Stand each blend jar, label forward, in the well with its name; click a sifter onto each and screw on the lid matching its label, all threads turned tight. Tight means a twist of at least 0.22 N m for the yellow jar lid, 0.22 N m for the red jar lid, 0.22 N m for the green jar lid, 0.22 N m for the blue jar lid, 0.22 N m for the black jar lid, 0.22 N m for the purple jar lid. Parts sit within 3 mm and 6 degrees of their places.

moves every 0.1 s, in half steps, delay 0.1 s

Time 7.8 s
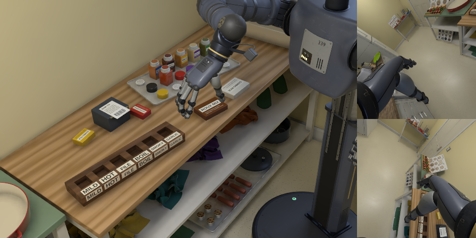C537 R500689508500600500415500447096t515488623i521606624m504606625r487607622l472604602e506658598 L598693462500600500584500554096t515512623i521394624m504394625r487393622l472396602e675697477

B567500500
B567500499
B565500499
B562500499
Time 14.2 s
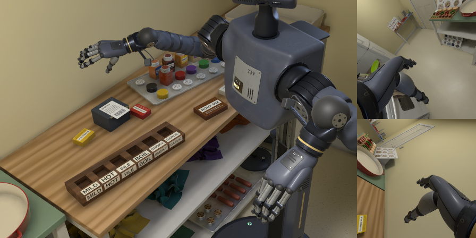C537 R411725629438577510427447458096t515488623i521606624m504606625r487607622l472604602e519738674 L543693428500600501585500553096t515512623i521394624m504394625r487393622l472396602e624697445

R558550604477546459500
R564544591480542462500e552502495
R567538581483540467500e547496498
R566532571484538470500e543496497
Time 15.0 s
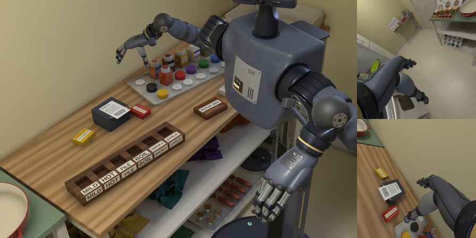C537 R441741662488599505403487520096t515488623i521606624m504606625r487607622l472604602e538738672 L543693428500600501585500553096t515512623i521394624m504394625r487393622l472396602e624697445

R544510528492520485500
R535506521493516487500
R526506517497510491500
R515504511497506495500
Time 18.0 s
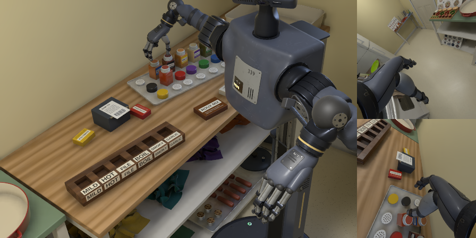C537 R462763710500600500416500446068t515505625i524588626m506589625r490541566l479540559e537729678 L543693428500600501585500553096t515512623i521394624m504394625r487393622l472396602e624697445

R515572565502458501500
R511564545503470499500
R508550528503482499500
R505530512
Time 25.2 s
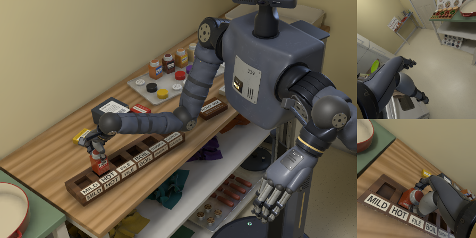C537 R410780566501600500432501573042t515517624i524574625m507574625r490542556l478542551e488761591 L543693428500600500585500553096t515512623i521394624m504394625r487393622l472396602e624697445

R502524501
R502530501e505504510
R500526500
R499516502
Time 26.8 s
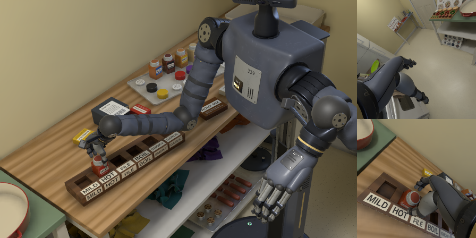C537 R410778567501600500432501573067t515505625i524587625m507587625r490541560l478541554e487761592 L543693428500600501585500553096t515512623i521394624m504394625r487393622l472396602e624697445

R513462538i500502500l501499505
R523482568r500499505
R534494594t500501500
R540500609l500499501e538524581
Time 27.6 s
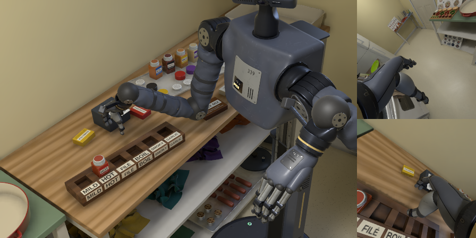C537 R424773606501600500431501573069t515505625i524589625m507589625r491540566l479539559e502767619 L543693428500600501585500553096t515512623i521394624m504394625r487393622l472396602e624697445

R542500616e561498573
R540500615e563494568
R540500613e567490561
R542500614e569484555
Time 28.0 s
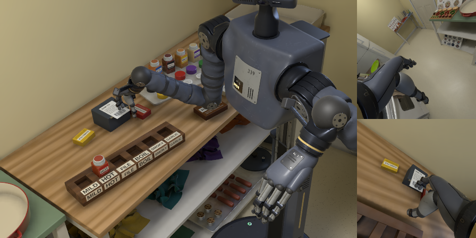C537 R434773631501600500431501573069t515505625i524589625m507589625r491540566l479539559e516766634 L543693428500600501585500553096t515512623i521394624m504394625r487393622l472396602e624697445

R542500616e570482551
R542500616e568478544
R542500616e565476539
R542500616e560474535
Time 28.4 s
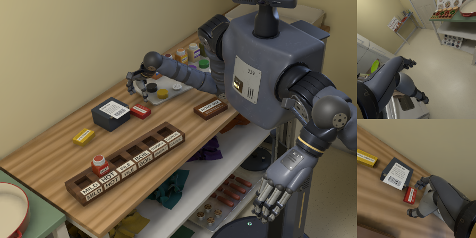C537 R443773656501600500431501573069t515505625i524589625m507589625r491540566l479539559e531761644 L543693428500600501585500553096t515512623i521394624m504394625r487393622l472396602e624697445

R542500616e555474532
R542500616e550474528
R542500616e544472528
R542500614e537470528
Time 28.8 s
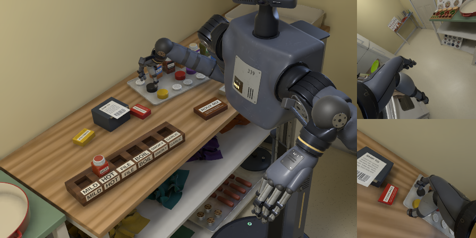C537 R453773682501600500431501573069t515505625i524589625m507589625r491540566l479539559e542755650 L543693428500600501585500553096t515512623i521394624m504394625r487393622l472396602e624697445

R542500614
R542500616
R540500615
R540500615
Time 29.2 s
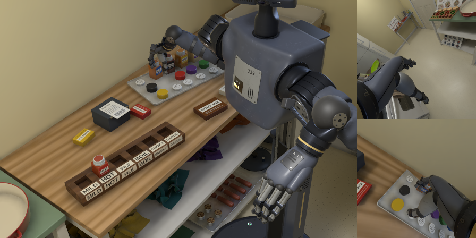C537 R462773707501600500431501573069t515505625i524589625m507589625r491540566l479539559e548748657 L543693428500600501585500553096t515512623i521394624m504394625r487393622l472396602e624697445

R542500616
R542500614
R542500614
R542500616
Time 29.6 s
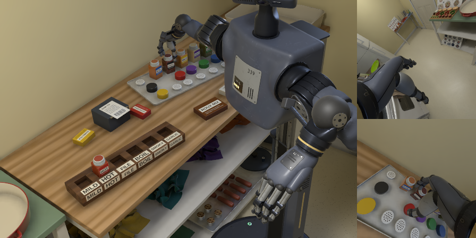C537 R471773732501600499431501573069t515505625i524589625m507589625r491540566l479539559e548741665 L543693428500600501585500553096t515512623i521394624m504394625r487393622l472396602e624697445

R540500613502500501500
R538502606
R535508597
R526524571
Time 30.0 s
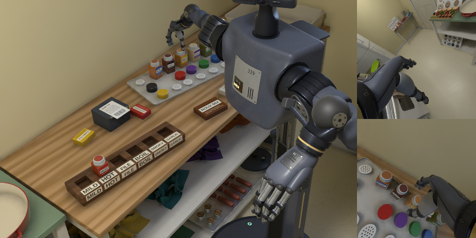C537 R480773756500600499431501573069t515505625i524589625m507589625r491540566l479539559e542732674 L543693428500600501585500553096t515512623i521394624m504394625r487393622l472396602e624697445

R516536543
R507534519
R503522505
R500510500
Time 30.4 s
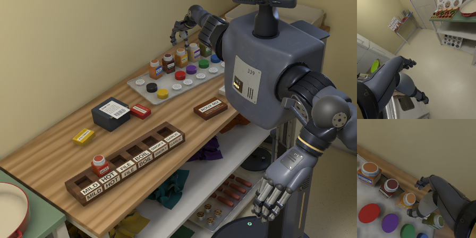C537 R482780762500600500431500573069t515505625i524589625m507589625r491540566l479539559e538732676 L543693428500600501585500553096t515512623i521394624m504394625r487393622l472396602e624697445

hold
hold
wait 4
R501500498
hold
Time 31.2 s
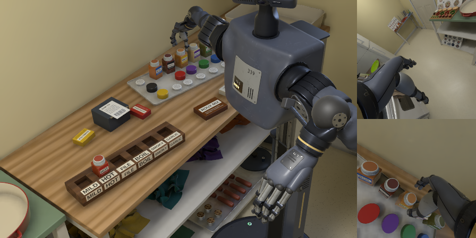C537 R482780762501600500431500573069t515505625i524589625m507589625r491540566l479539559e538732676 L543693428500600500585500553096t515512623i521394624m504394625r487393622l472396602e624697445

hold
hold
Re494506498
Re483516493
Re478522491
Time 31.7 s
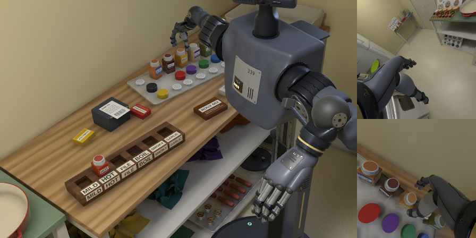C537 R483780762501600500431500573069t515505625i524589625m507589625r491540566l479539559e537734675 L543693428500600500585500553096t515512623i521394624m504394625r487393622l472396602e624697445

hold
hold
hold
R500500500
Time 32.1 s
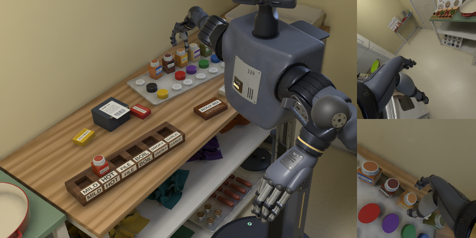C537 R483780762501600500431500573069t515505625i524589625m507589625r491540566l479539559e535735674 L543693428500600500585500553096t515512623i521394624m504394625r487393622l472396602e624697445

hold
hold
R498514499t500504500i500495500m500495500
R497526501499500502500
R499538502t500504500i500495500m500495500
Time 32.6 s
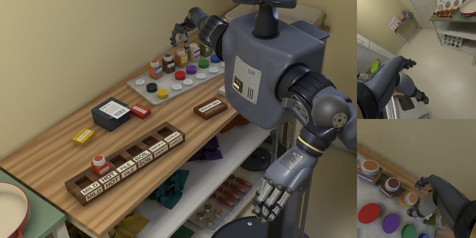C537 R482783762500600500431500573063t515507625i524585625m506585625r491540566l479539559e534736674 L543693428500600500585500553096t515512623i521394624m504394625r487393622l472396602e624697445

R499542502t500504500i500495500m500495500
R500536500t500504500i500495500m500495500
R500524500t500504500i500495500m500495500
R500512500t500504500i500495500m500495500
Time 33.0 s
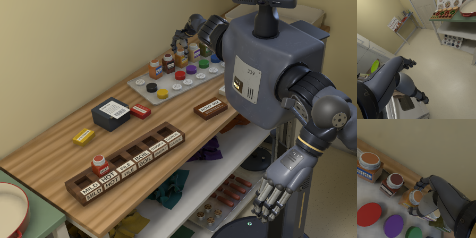C537 R482791762500600500431500573053t515512625i524579625m506580625r491540566l479539559e532737674 L543693428500600500585500553096t515512623i521394624m504394625r487393622l472396602e624697445

Rt500504500i500495500m500495500
Rt500504500i500495500m500495500
Rt500504500i500495500m500495500
Rt500505499i500498499m500498499
Rt501516498i499494499m500494498r499501498l500501498
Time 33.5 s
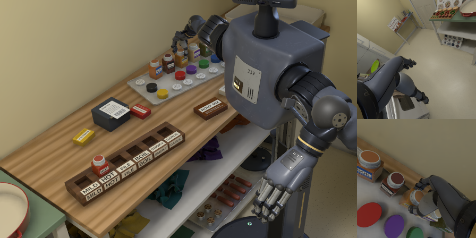C537 R482791762500600500431500573045t515515624i524575625m506575625r491540566l479539559e532737674 L543693428500600500585500553096t515512623i521394624m504394625r487393622l472396602e624697445

Rt502527494i499489498m499489496r500500497l501500497
Rt502529493i499486497m499487496r500500497l501500497
R500498500t502529493i499484497m499485496r500500497l501501498
R500492500r500500497l500500498
R500478500r500500497l500500498
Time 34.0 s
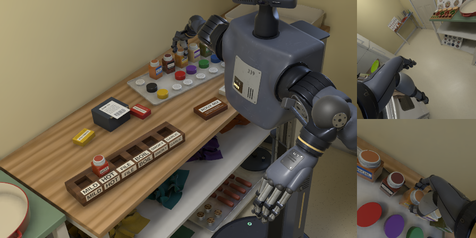C537 R482791762500600500431500573042t515517624i524574625m506574625r490540562l479540556e532738673 L543693428500600500585500553096t515512623i521394624m504394625r487393622l472396602e624697445

R500448500t503530492r500500497l500500498
R501422498
R495402488r500501497l500501498e519484506
R489396474
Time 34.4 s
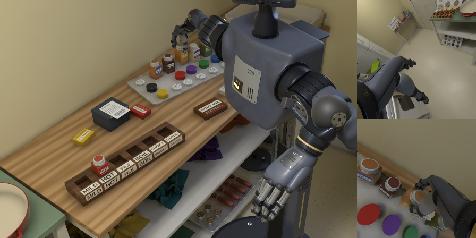C537 R482779761500600500431500573042t515517624i524574625m506574625r490540559l479540553e536735675 L543693428500600500585500553096t515512623i521394624m504394625r487393622l472396602e624697445

R477408445
R467428417m500485495r499501499l500501499
R459456397
R453482387
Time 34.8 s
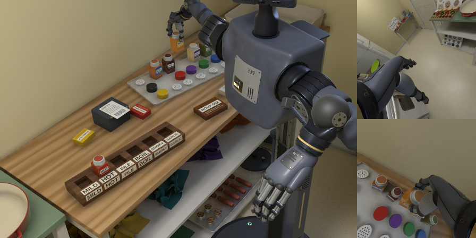C537 R476760748500600501432499573042t515517624i524574626m506574625r490541557l478541552e542737671 L543693428500600500585500553096t515512623i521394624m504394625r487393622l472396602e624697445

R453496383r500501499l500501499
R451500382
R451502382
R451500380
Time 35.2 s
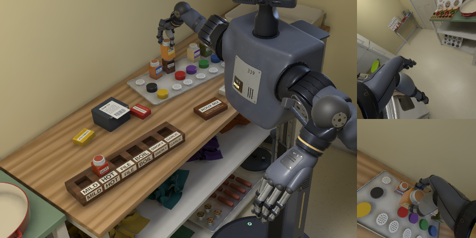C537 R466759722500600501432499573042t515517624i524574626m507574625r490542556l478542551e543745663 L543693428500600500585500553096t515512623i521394624m504394625r487393622l472396602e624697445

R453500381
R453500383
R450498384
R452498385
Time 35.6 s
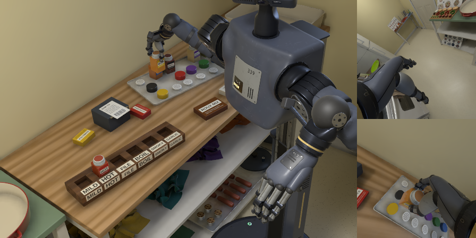C537 R455760696500600501432499573042t515517624i524574626m507574625r490542556l478542551e538751658 L543693428500600500585500553096t515512623i521394624m504394625r487393622l472396602e624697445

R452498385
R453498383
R453498383
R452498385
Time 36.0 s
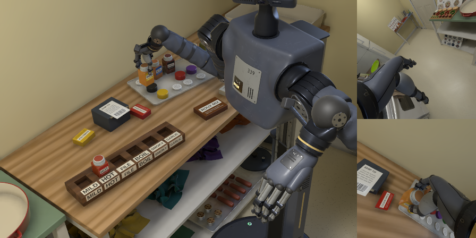C537 R444759671500600500432499573042t515517624i524574626m507574625r490542556l478542551e527755655 L543693428500600500585500553096t515512623i521394624m504394625r487393622l472396602e624697445

R452498385e424512489
R453498387e421508486
R463498405
R471498424
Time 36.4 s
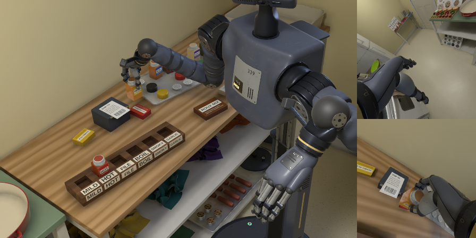C537 R434759646500600501432499573042t515517624i524574626m507574625r490542556l478542551e511757651 L543693428500600500585500553096t515512623i521394624m504394625r487393622l472396602e624697445

R474500435e450522447
R469500425e449550361
R460500400498500499500e447548318
R453498381e447520345
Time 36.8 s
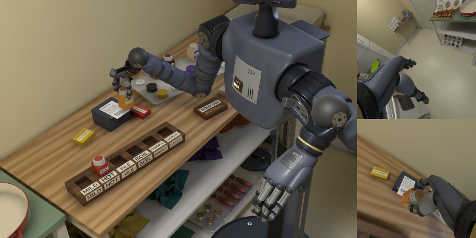C537 R427760630500600500432500573042t515517624i524574626m507574625r490542556l478542551e499765626 L543693429500600500585500553096t515512623i521394624m504394625r487393622l472396602e624697445

R453498381e451500387
R454498385e455490409
R453498387
R454498385
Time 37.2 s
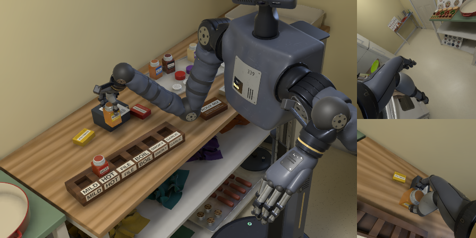C537 R416759604500600500432500573042t515517624i524574626m507574625r490542556l478542551e488763604 L543693428500600501585500553096t515512623i521394624m504394625r487393622l472396602e624697445

R455498383t504529492i498484496r500501500
R453498381
R455498383
R455502388
